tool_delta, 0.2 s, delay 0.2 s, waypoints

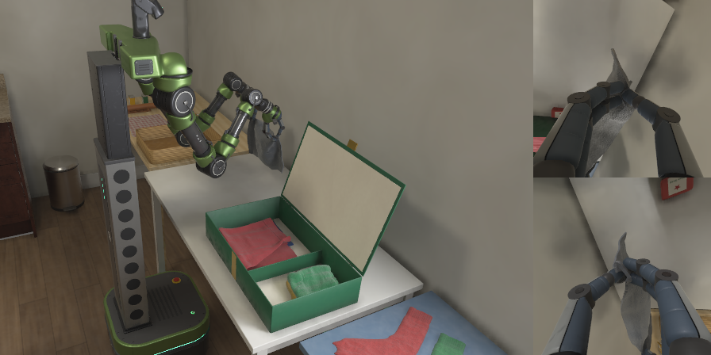R 83 850 2001, 23 97 10, -93 25 -27, 1, tips 0 -5 145, 12 10 148, -12 15 144. L -33 851 2246, 21 97 9, 72 -22 66, 0, tips 0 9 145, 12 -6 146, -12 -6 146. Base. Camera 1185, 2 47 88, 100 -5 0

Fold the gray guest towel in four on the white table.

R500500500500500500499t500530481i500473486m500484493 L500500500t500471482i500522488m500523488 B500500500
